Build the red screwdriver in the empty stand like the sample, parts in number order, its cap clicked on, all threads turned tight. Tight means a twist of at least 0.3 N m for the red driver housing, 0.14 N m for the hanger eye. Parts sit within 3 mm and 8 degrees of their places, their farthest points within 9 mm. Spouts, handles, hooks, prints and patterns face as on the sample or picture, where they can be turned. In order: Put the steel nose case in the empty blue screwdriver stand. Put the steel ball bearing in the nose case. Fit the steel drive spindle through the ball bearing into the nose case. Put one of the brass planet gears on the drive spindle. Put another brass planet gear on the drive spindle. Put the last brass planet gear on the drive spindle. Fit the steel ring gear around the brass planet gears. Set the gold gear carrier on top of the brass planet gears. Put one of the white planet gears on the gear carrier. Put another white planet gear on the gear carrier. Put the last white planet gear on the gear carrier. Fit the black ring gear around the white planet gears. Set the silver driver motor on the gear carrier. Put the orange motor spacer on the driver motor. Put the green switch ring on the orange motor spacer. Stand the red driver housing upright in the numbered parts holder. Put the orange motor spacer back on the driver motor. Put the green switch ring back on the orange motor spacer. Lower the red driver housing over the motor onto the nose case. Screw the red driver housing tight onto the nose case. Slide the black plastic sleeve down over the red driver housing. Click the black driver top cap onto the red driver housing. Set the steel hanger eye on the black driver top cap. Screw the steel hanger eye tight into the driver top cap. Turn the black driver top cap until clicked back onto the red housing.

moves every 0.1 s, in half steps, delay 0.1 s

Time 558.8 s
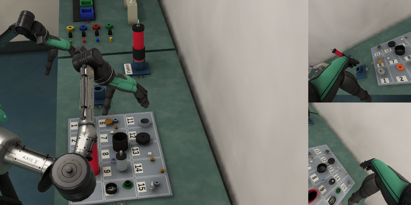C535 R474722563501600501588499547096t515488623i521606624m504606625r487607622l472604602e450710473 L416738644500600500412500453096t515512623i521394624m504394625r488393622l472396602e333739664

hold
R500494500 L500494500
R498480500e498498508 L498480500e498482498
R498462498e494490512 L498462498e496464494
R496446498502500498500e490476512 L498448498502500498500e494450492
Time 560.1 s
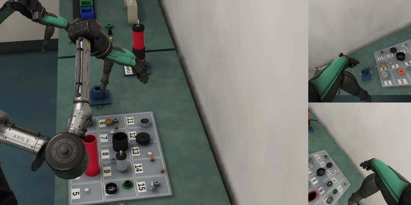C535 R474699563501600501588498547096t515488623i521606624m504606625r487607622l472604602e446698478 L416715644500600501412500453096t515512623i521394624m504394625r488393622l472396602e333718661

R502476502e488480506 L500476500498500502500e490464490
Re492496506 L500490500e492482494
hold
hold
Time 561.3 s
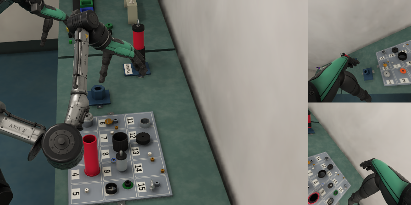C535 R473695568501600501588499547096t515488623i521606624m504606625r487607622l472604602e443695485 L414711649499600500412499452096t515512623i521394624m504394625r488393622l472396602e329712664

B508550503
B508556503
B509561504
B509565504
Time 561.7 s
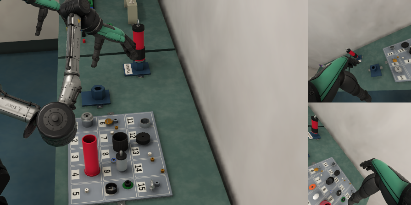C535 R465695591501600501588499548096t515488623i521606624m504606625r487607622l472604602e437695505 L406711671499600500412499452096t515512623i521394624m504394625r488393622l472396602e322712683

B510567504
B510567504
B509565504
B509562503
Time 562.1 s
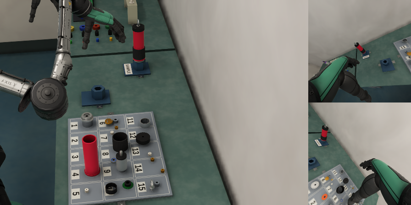C535 R455695619501600500587499549096t515488623i521606624m504606625r487607622l472604602e428695531 L395711698499600500413499451096t515512623i521394624m504394625r488393622l472396602e311712708

B508557503
B508551503
B506544503
L502498496 B505536502
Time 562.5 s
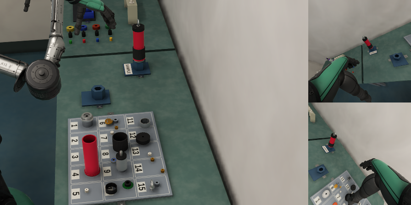C535 R446695641501600500587499550096t515488623i521606624m504606625r487607622l472604602e420695555 L385711720499600500413499450096t515512623i521394624m504394625r488393622l472396602e301712730

B504526501
B503516501
hold
hold
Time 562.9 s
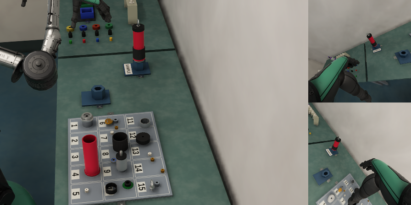C535 R442695651501600500586499550096t515488623i521606624m504606625r487607622l472604602e416695566 L381712730499600500414499450096t515512623i521394624m504394625r488393622l472396602e296712741

hold
hold
hold
hold
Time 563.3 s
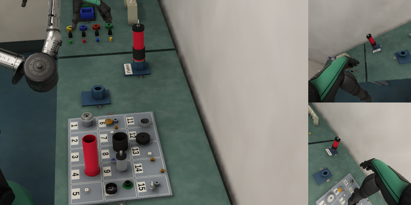C535 R443695650501600501587499550096t515488623i521606624m504606625r487607622l472604602e416695566 L382711729499600500414499450096t515512623i521394624m504394625r488393622l472396602e296712741

hold
hold
hold
hold
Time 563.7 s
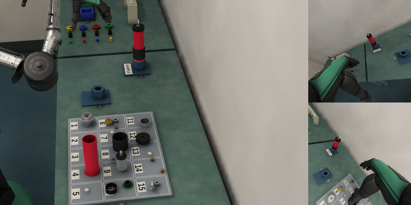C535 R443695650501600501586499550096t515488623i521606624m504606625r487607622l472604602e416695567 L382711729499600500414499450096t515512623i521394624m504394625r488393622l472396602e296712742

hold
R498500502
R496506504500498500500
R494516508500492500500e494522508
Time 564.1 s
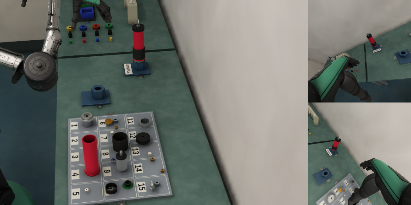C535 R443695651501600501586499550096t515488623i521606624m504606625r487607622l472604602e416695566 L382711729499600500414499450096t515512623i521394624m504394625r488393622l472396602e296712742

R491526514502488498500e489540514
R487534519502486498500e483554519
R483544521502484498500e477564519
R481552519504482498500e467576519
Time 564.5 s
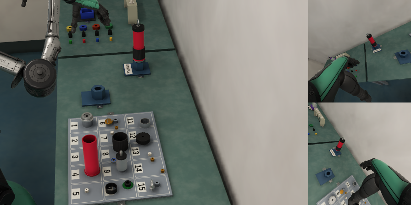C535 R441701654502600502582497557096t515488623i521606624m504606625r487607622l472604602e414701569 L382711729499600500414499450096t515512623i521394624m504394625r488393622l472396602e296712742

R482558513504484498500e453586518
R484562503506486500500e441588516
R486566493504490500500e430588513
R487574482e420586507
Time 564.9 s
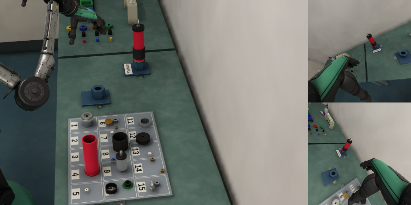C535 R437713656502600505575495566096t515488623i521606624m504606625r487607622l472604602e405718573 L382711729499600500414499450096t515512623i521394624m504394625r488393622l472396602e296712742

R491574472500500500500e414578505
R493572462e412568499
R494572454496504502500e412558497
R494566452494508502500e420544497
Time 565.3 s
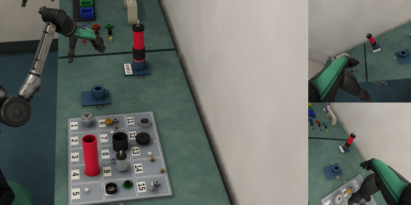C535 R436729649502600506575495566096t515488623i521606624m504606625r487607622l472604602e388734573 L382711729499600500414499450096t515512623i521394624m504394625r488393622l472396602e296712742

R492558454492508502500e430532497
R493546460492506502500e444522496
R495532470494504502500e460514497
R497516482e478508499
